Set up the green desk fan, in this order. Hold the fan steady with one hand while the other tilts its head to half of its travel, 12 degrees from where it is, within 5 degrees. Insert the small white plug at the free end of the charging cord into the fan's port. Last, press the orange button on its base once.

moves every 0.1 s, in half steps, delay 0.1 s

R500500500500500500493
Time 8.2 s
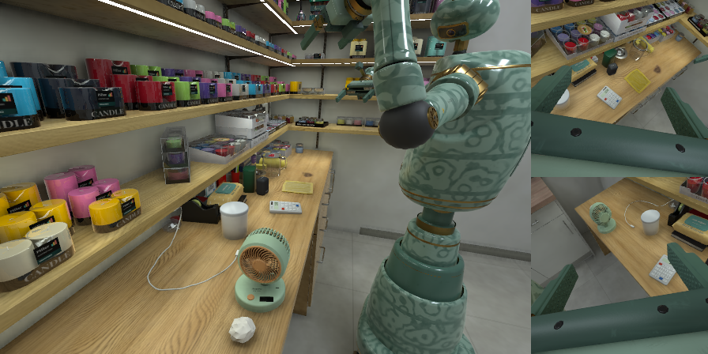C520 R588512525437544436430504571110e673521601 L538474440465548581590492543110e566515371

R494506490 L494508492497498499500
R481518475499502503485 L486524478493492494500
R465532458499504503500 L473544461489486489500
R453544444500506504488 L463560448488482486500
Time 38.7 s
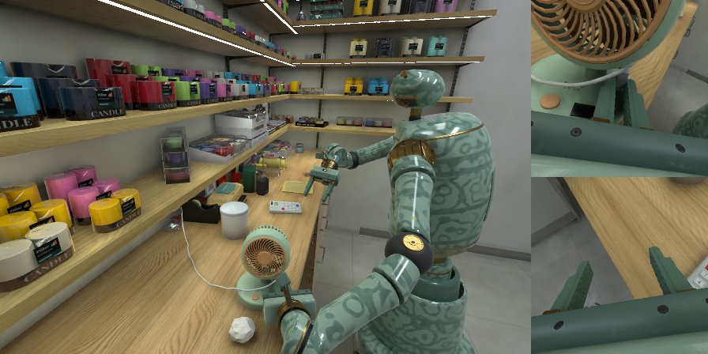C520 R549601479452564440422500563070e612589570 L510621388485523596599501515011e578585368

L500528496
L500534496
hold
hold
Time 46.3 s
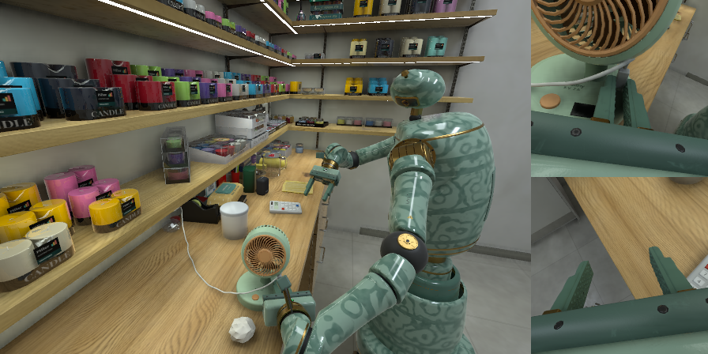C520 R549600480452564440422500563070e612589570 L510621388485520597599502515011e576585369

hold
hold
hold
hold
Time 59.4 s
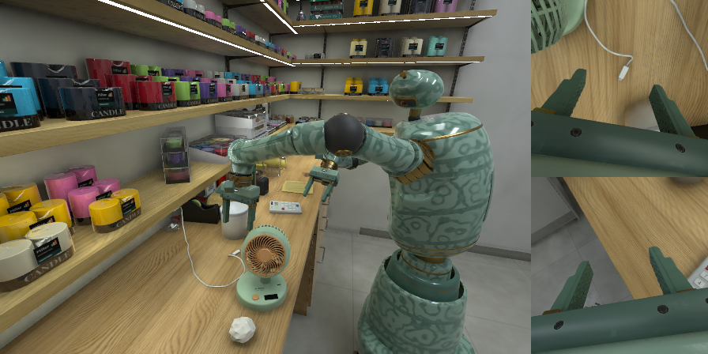C520 R548601479452564440422500563070e612590570 L480599425490599487414498551078e545524395

L509462481472526510500
L513464479472526510506
L515468479475526508500
L519470479481528506503
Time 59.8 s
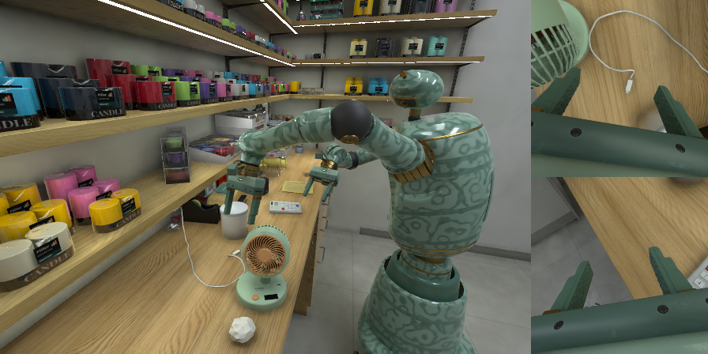C520 R548601479452564440422500563070e612590570 L481591421478593471426503567091e548517395

L524474479485534500500
L528478478489536494504
L534484477492536490500
L538486476494536490503
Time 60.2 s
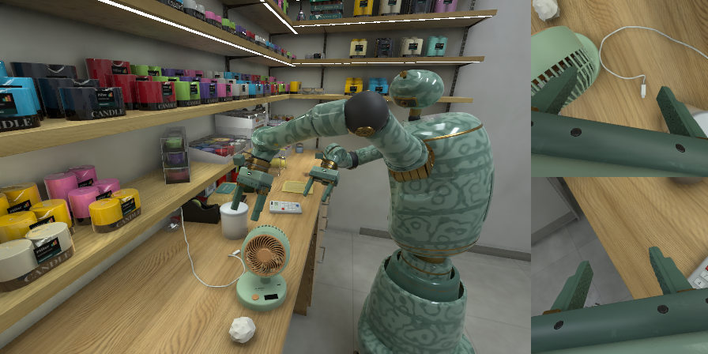C520 R548601479452564440422500563070e612590570 L486586416470589467443511582098e555513390

L539488475494536492500
L541490474494536492503
L543492473492538490500
L545492473492538490503
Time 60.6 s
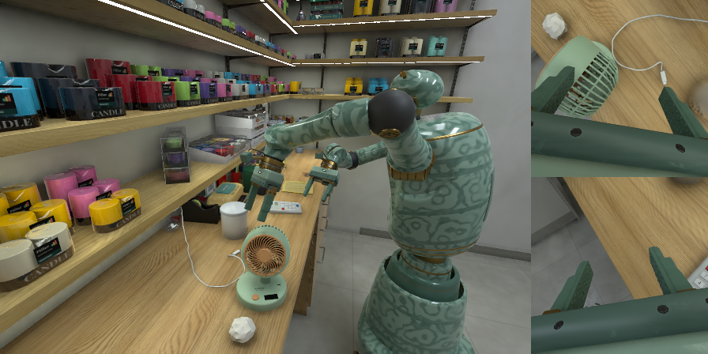C520 R548601479452564440422500563070e612590570 L494583411467590471468518593104e564512381

L545492473492536490500
L545492473494536492503
L541500472494534492500e552498474
L536510472494530492500e543502478
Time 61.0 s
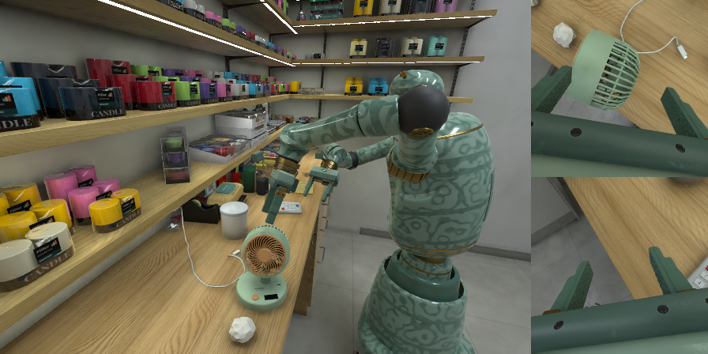C520 R548601479452564440422500563070e612590570 L503582406465590475495525597110e575510375

L520526475496518495500
L504534479
L499528487
hold
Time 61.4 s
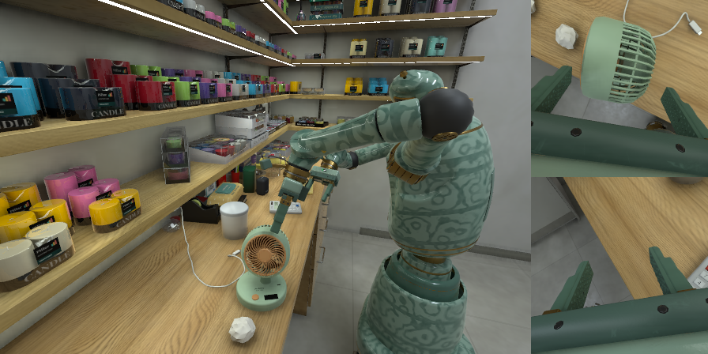C520 R548601479452564440422500563070e612590570 L507586401464591478510527596110e581512371

hold
hold
L494512496
L486526493
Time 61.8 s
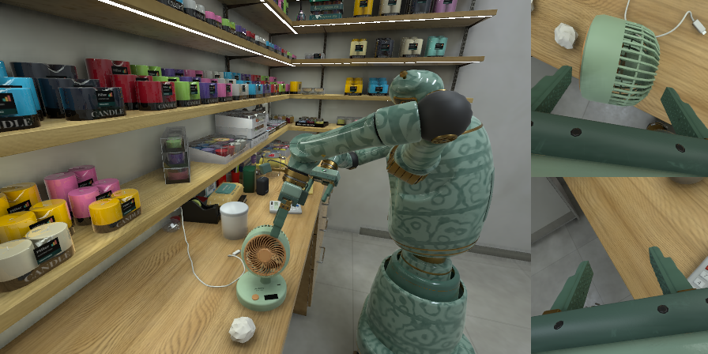C520 R548601479452564440422500563070e612590570 L507588400464591478510527596110e580512371

L481544491
L478550489
L480546489
L484534492
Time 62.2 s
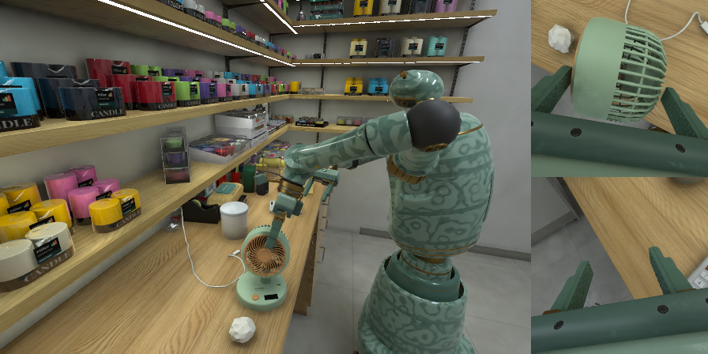C520 R548601479452564440422500563070e612590570 L504595398465591478510527596110e576517370

L491522495
L497512497
L499506498
hold
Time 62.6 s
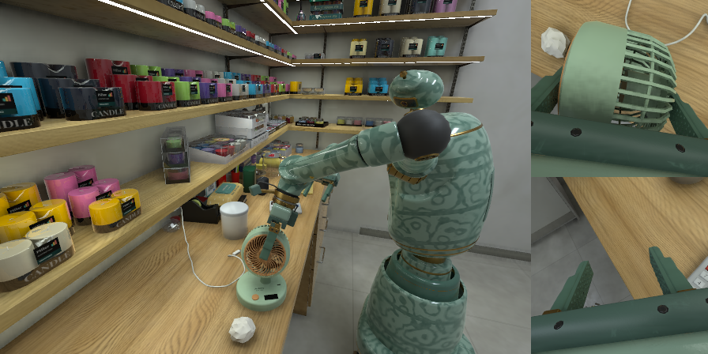C520 R548601479452564440422500563070e612590570 L501602397465591478510527596110e573520370

hold
L500498500500500500493
hold
L502498499500500500493
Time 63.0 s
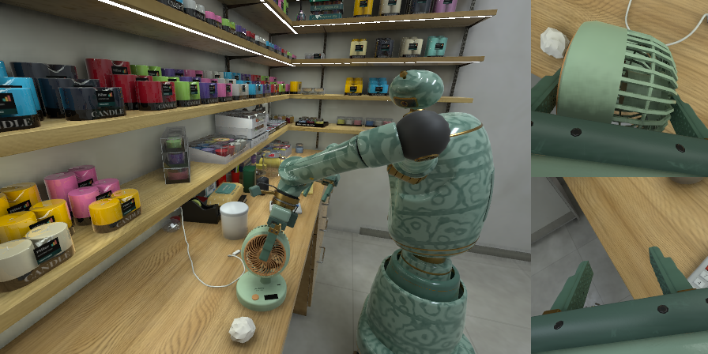C520 R548601479452564440422500563070e612590570 L500602396464591478510527596110e573521370

hold
L503500501500500500493
hold
L500500500500500500493
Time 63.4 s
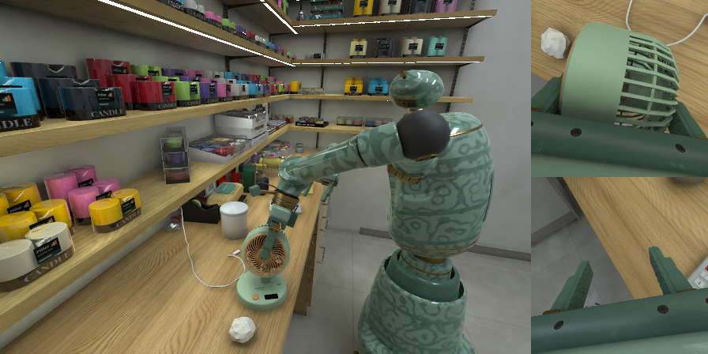C520 R548601479452564440422500563070e612590570 L500602396464591478510528596097e573520370

L500500500
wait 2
R498504494497500503497 L503492503
R493508488495500504492 L508486510
R489510483492500506500 L518480527500502500500
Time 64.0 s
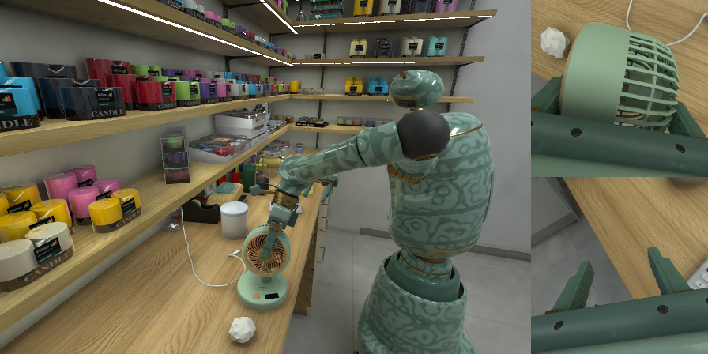C520 R548602478451563440422500563062e612590570 L501602397465591478510527596097e573520370

R485512480490500508494 L529482544500506500500
R485514480489500509500 L539486562500508500500
R485516478489500509495 L542492576500508500500
R483514479489500511500 L539496583500510500500
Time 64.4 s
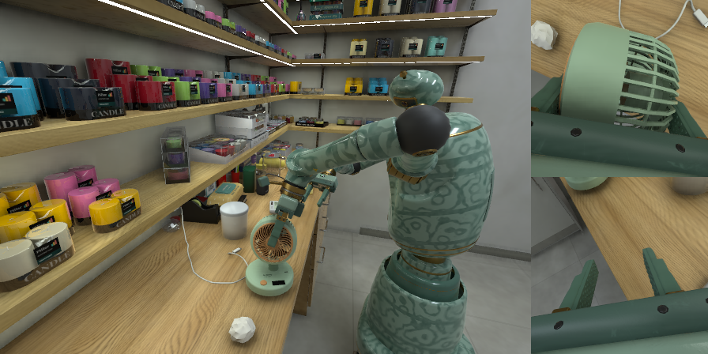C520 R544604474448556435422500562051e614596566 L507599407464591479514528595097e573518371

R483514479489500511494 L533498586500510500500
R485514480489500509500 L532498587500510500500
R485516480489502509495 L530498589500510500500
R485514478489502509500 L530496589500510500500
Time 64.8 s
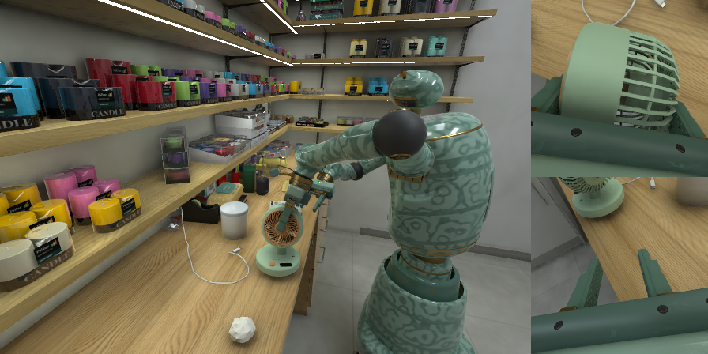C520 R541608470445547431422500562040e616602562 L514599425463591481520528594097e565521375

R485514478489500509494 L529498585501510502500
R485514480489500509500 L525502572503508501500
R485514480489500509495 L521506556502506499500
R485514478489500511500 L516510539
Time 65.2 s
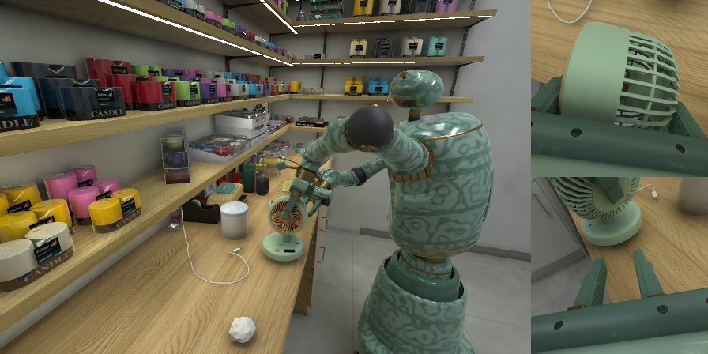C520 R537611466442539428422500563034e619606556 L519599440461591483525528593097e554520385

R485514480489500509497 L510510524
R489510483490500508500 L505508511
R493508488493500505500 L502504504
R497504493497500503500
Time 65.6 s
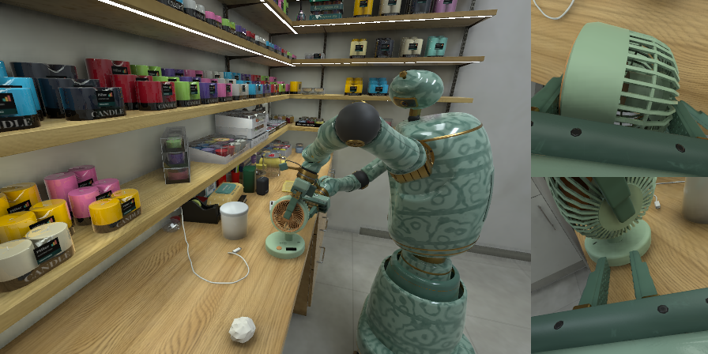C520 R534614462440529426422500563026e620609552 L521602446462591484527527592097e550519391

hold
L502498499
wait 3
L502500499
R502498499
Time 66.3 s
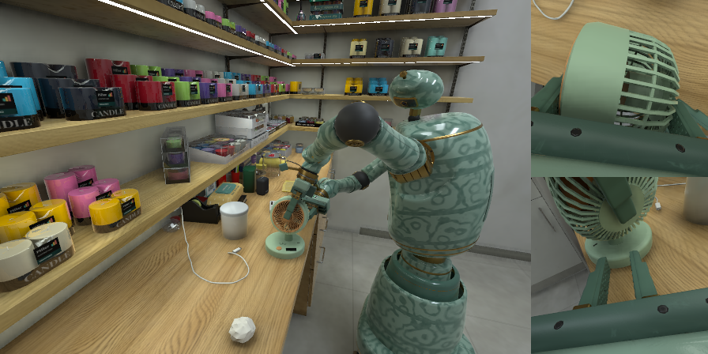C520 R534614461439527425422499563026e620610551 L521602446461591484527527592097e550519391

hold
hold
hold
R494502492
R489506483
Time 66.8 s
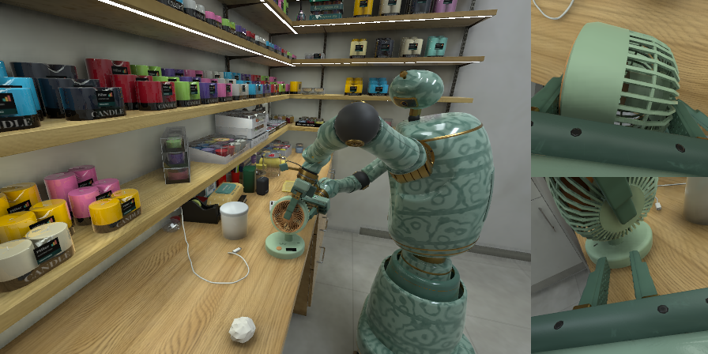C520 R534614461439527425422499563026e620610551 L521602446461591484527527592097e550519391

R480510472
R475512467
R475512465500502500500
R476512469
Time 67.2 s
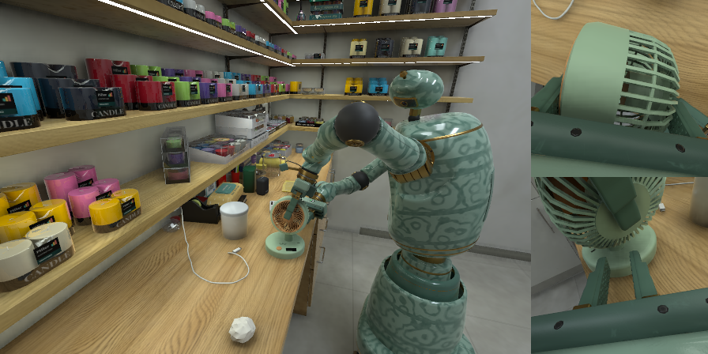C520 R529617455440527425422499563026e617608545 L521602446461591484527527592097e550519391

R481510475
R487508484
R492508490
R496510495
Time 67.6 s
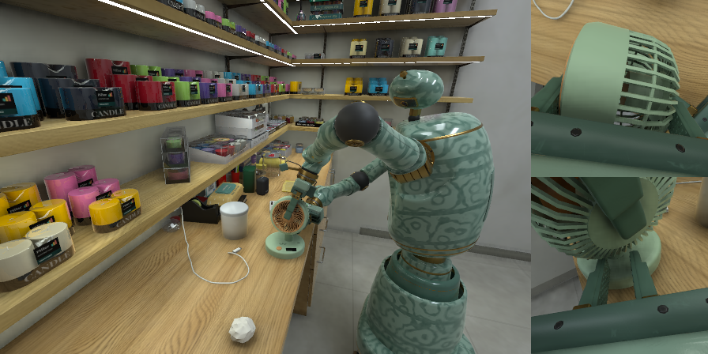C520 R525619450439527426423500563026e614606539 L521602446461591484527527592097e550519391

R499508498
R502506499
hold
hold
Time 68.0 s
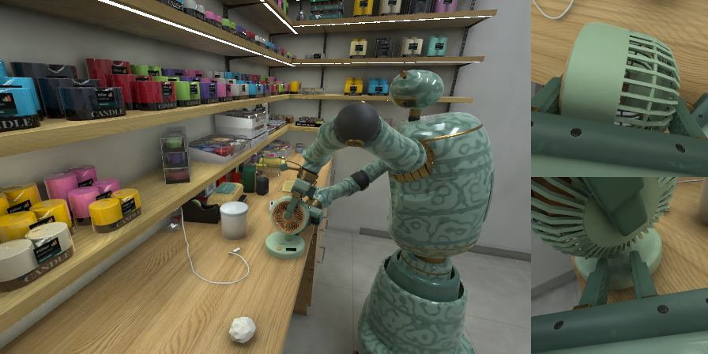C520 R525620450439527426423500563026e614606538 L521602446461591484527527592097e550519391

hold
L500498496506500498500
L500498494512500497500
L499498492516500496500
L500498494514500496500
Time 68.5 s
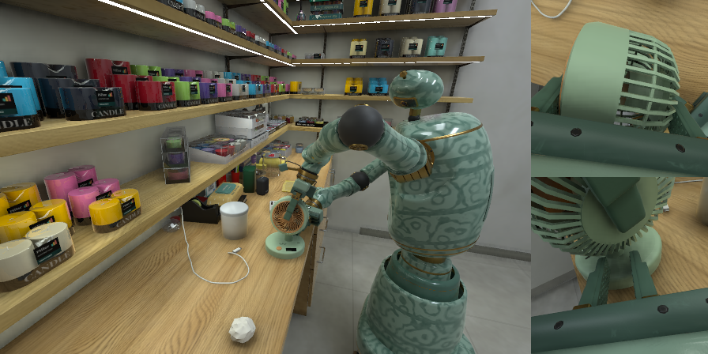C520 R525620450439527425423500563026e614606538 L521602446462592488527523593097e552521387

L499498498510500498500
hold
hold
R504498505
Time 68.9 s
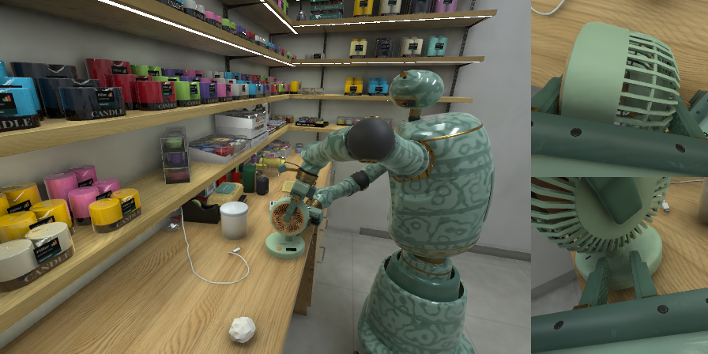C520 R525620450439527425423500563026e614606538 L521602445464593494528517595097e554525381

R512490512
R532478535
R550470557502500499509 L500498500
R555466566508500494500 L498492496
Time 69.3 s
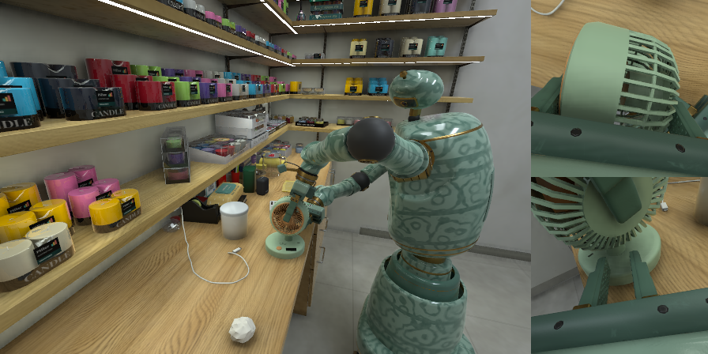C520 R528618453439527426423500563026e617608541 L521602445464593494528516595097e554525382

R554462562514500488514 L497486488500498500500
R550460557521498483500 L491482469
R546460554526498479514 L486482450500496500500
R544458553529500475500 L478488431501492502500e549520451
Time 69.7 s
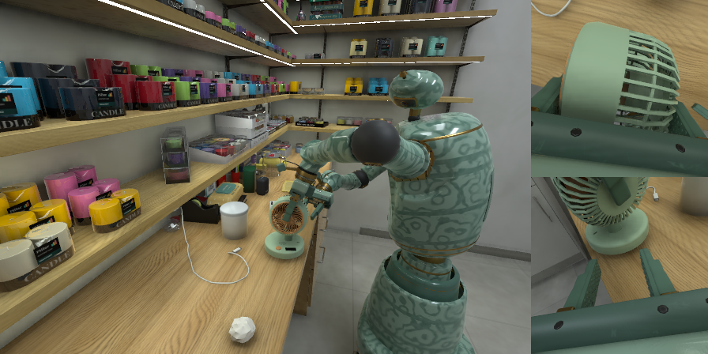C520 R538612465440536428423500564049e620608556 L520600443465593494527516595097e557527378

R543460551529500475507 L474494417499490503500e556492462
R537466543523500482500 L474496411498490501500
R528476532518498486500 L475496409498488501500
R516488517 L475496409498488501500
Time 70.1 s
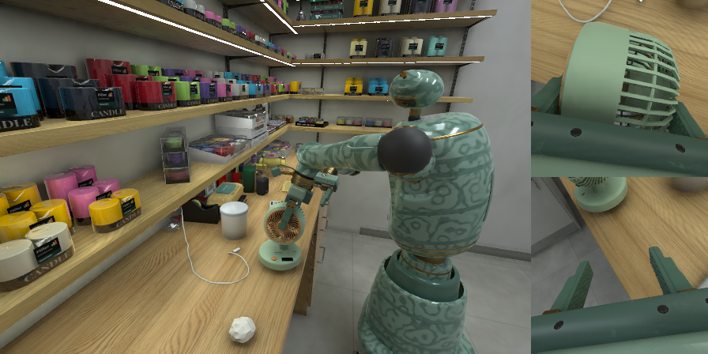C520 R547603476449559438423499564070e614595567 L515599426465593493522516596097e568527369

L473496409498490501500
L470494411498490501500
L467494414498490501500
L468500427498490501500
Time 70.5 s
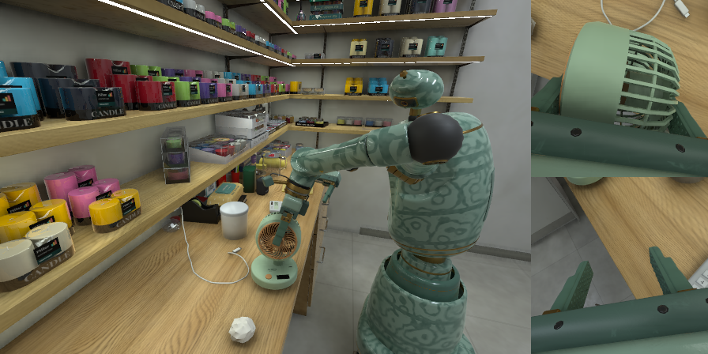C520 R549602479451564440422499563070e613592569 L509599407466593490515516598097e577521367

L472504442
L479508461
L486508476
L495508489500498500500
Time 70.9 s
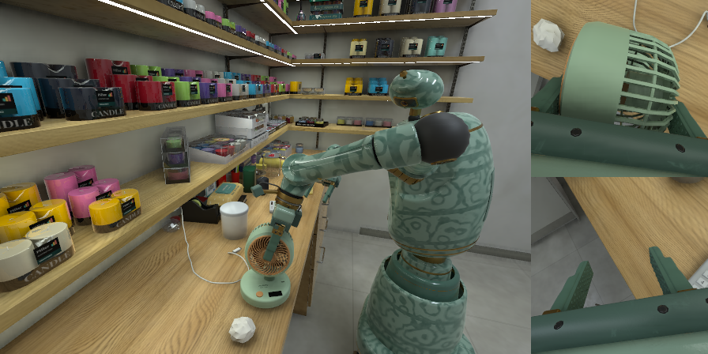C520 R549602479451564440422499563070e613592569 L503600395466593488510516598097e579521366

L499504498
hold
L501502502500500500513
hold
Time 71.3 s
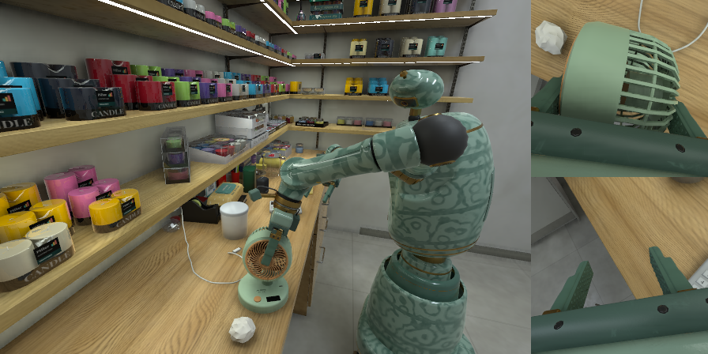C520 R549602479451564440422499563070e613592569 L501602393466593488509516598097e578522366

hold
L502498499
L502498499
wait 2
L510476502
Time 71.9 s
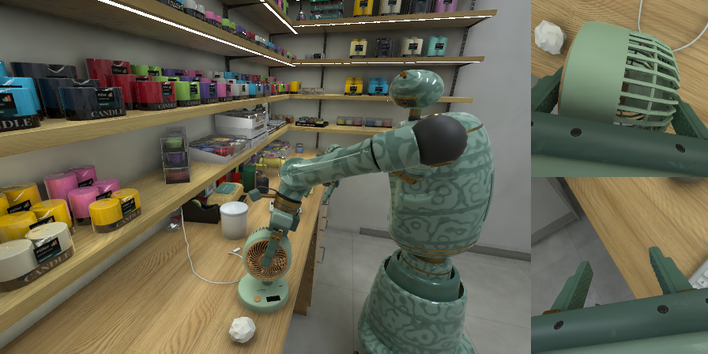C520 R549602479451564440422499563070e613592569 L501602393466593488509516598110e578522366

L518448508
L525420513
L523408519500500500497
L507422527502494495500
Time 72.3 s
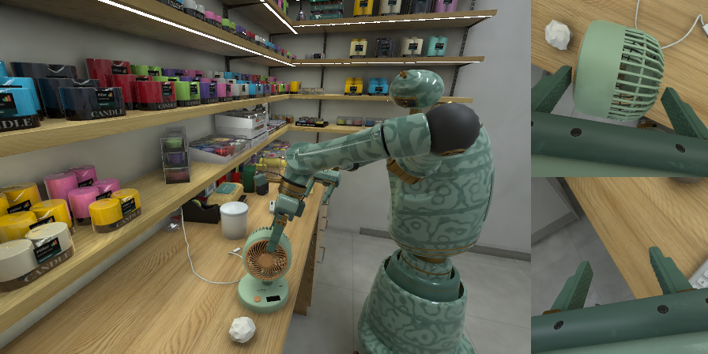C520 R549602479451564440422499563070e613592569 L505590395466593488509516598109e582517367

L487448536506486489495
L465480545513480484500
L453502548516474480494
L451512549515472479500
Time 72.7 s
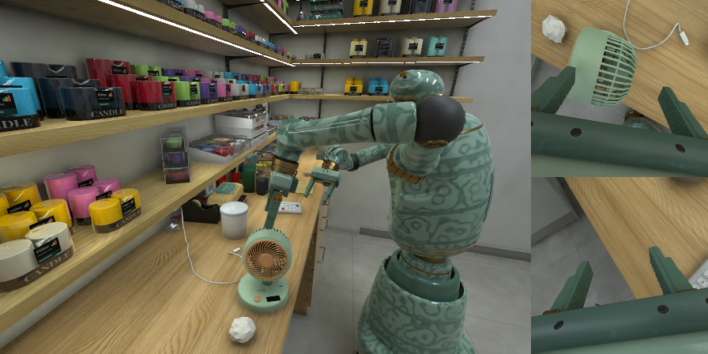C520 R549602479451564440422499563070e613592569 L501581403475596491500510600096e578514371

L451512549515472479495
L451510549517472478500
L450510547518470480495
L453516548516470480500
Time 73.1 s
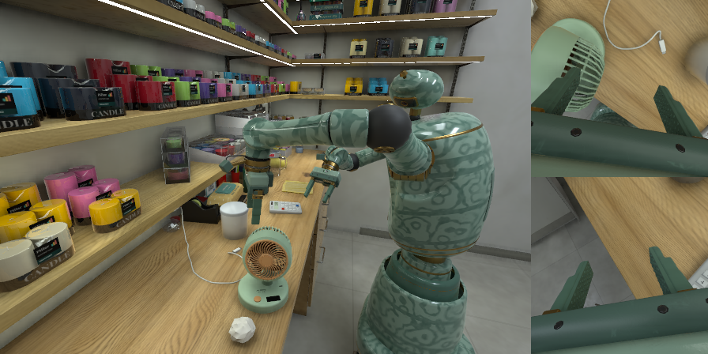C520 R549602479451564440422499563070e613592569 L492584412491600498483501598091e560519379

L456524551516470480476
L459540552514470481500
L463554552510468483474
L469568552508466484500
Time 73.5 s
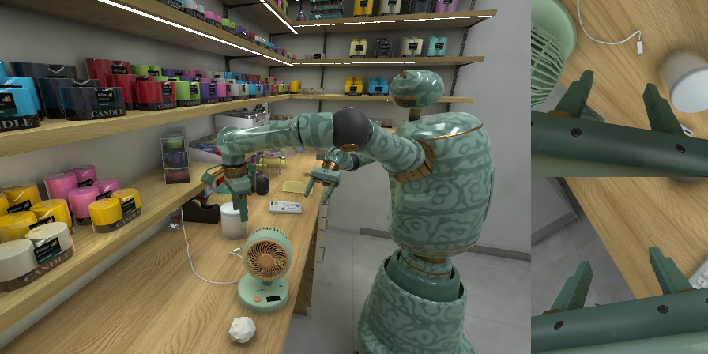C520 R549602479451564440422499563070e613592569 L482591424508599510458494591048e547522394

L475576549506466484490
L483588537505470487500
L488594524502474488500
L494582511499480492500
